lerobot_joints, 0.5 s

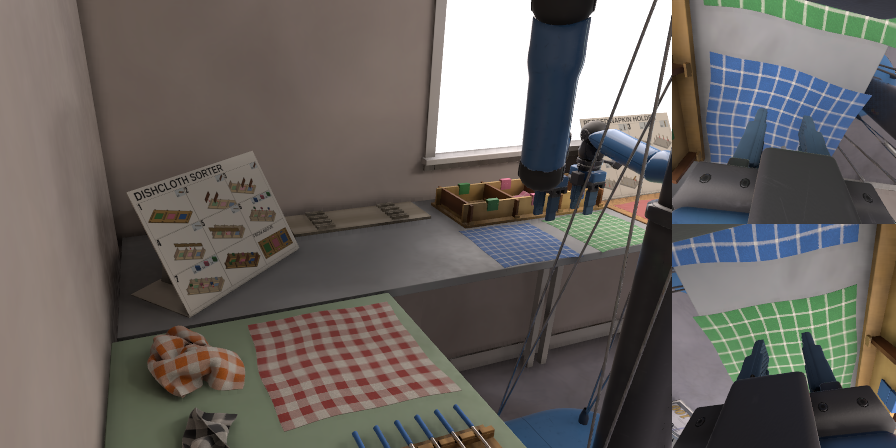R joints 1 -11 110 0 -99 -91, 370 -220 81, 0 -1 -100, 100 1 0, 42. L joints -46 8 90 0 -98 -43, 364 -80 82, 0 -1 -100, -100 -1 0, 40. Torso joints 787. Base. Camera -771 965 629, 87 -31 -38, -33 -94 0
{"right_j1.pos": 0.7, "right_j2.pos": -10.6, "right_j3.pos": 110.2, "right_j4.pos": -0.4, "right_j5.pos": -99.4, "right_j6.pos": -91.1, "right_grip.pos": 45, "left_j1.pos": -46.1, "left_j2.pos": 8.5, "left_j3.pos": 89.5, "left_j4.pos": 0.2, "left_j5.pos": -97.8, "left_j6.pos": -43.1, "left_grip.pos": 43, "t1.pos": 787.0, "forward.pos": 0.0, "left.pos": 0.0, "turn_left.pos": 0.0}

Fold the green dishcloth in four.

{"right_j1.pos": 0.3, "right_j2.pos": -10.5, "right_j3.pos": 110.2, "right_j4.pos": -0.5, "right_j5.pos": -99.5, "right_j6.pos": -90.7, "right_grip.pos": 45, "left_j1.pos": -45.8, "left_j2.pos": 8.3, "left_j3.pos": 89.7, "left_j4.pos": 0.3, "left_j5.pos": -97.8, "left_j6.pos": -43.4, "left_grip.pos": 43, "t1.pos": 787.0, "forward.pos": 1.2, "left.pos": -109.8, "turn_left.pos": 0.2}
